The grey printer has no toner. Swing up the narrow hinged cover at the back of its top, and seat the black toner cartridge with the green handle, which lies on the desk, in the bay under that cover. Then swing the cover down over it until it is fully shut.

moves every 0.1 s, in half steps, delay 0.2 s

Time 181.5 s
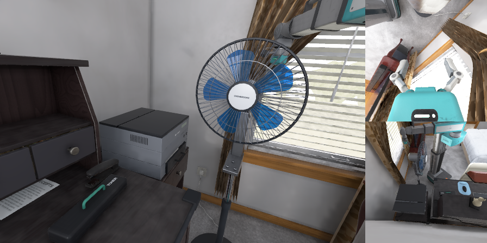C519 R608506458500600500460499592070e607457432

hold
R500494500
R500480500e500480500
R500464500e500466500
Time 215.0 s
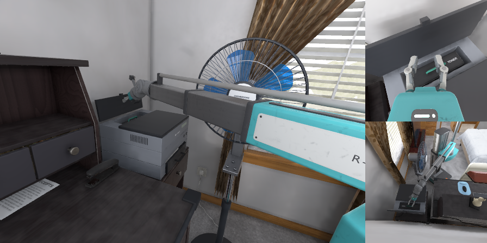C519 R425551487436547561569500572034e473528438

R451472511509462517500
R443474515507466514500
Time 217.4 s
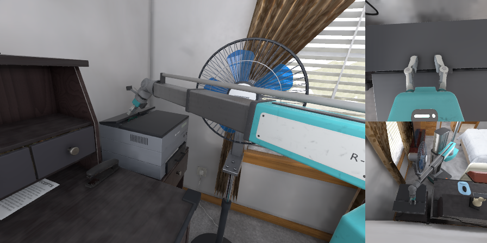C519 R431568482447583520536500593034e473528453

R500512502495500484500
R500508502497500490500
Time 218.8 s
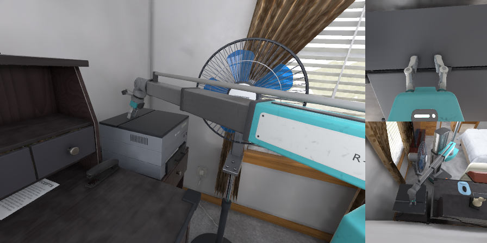C519 R431572482464592514536500593034e466528456

R515462481516508537500
R528460465516512537500
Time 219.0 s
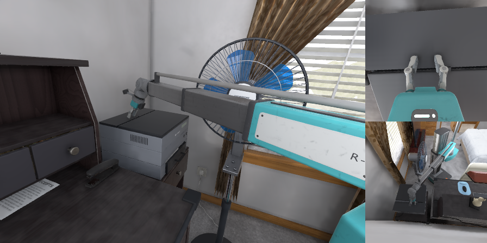C519 R432571482455587518537500593039e471528452

R543460450516516533500
R551464437513520527500
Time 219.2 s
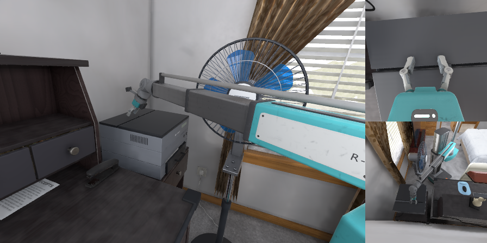C519 R433568480446581523539500592051e475528449

R556472435511522519500
R547482444507520510500
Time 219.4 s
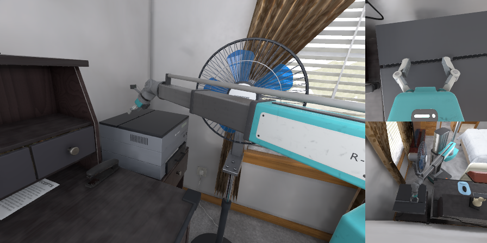C519 R437563475439573531544500590067e483528440

R538490456504516506500
R521496477
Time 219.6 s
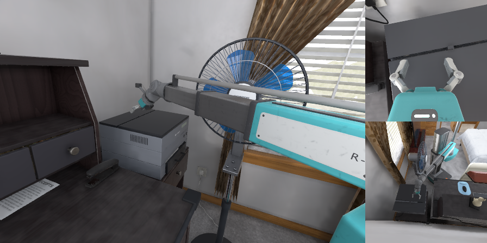C519 R443560468436567538552500586070e490528429

hold
hold
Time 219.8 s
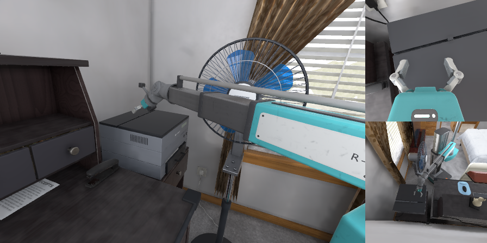C519 R447559463437564544557500582070e494528422

hold
hold
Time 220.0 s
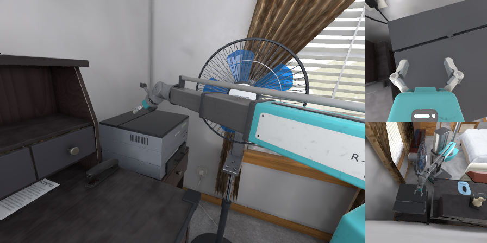C519 R448559462437564544558500582070e495528421

hold
hold
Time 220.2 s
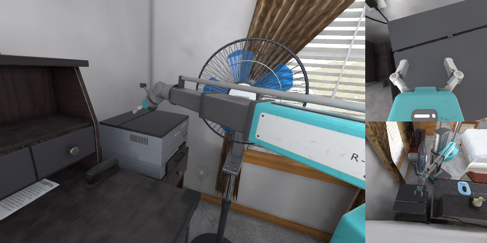C519 R448559462437564544557500582070e495528421

R500500500500502500500
hold
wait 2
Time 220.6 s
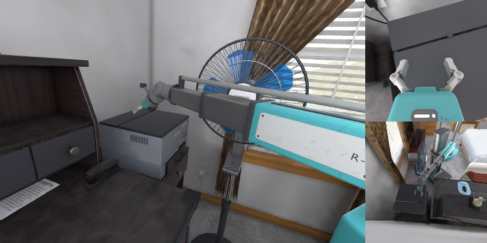C519 R448559462438564544558500582070e495528421

hold
hold
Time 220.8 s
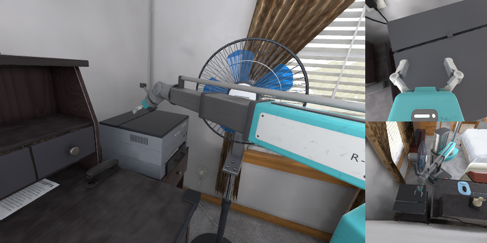C519 R448559462438564545558500581070e495528421

hold
hold
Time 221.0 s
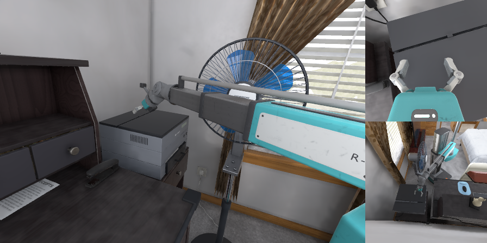C519 R448559462438564545558500581070e495528421

hold
hold
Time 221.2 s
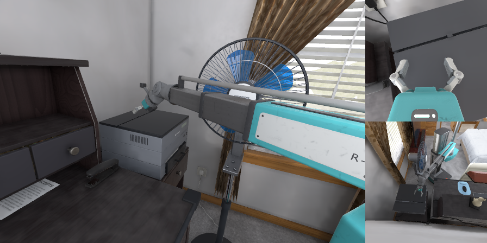C519 R448559462438564545558500581070e495528421

hold
hold
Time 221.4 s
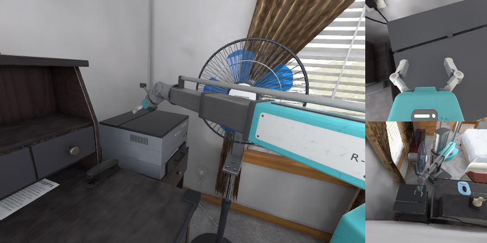C519 R448559462438564545558500581070e495528421

done
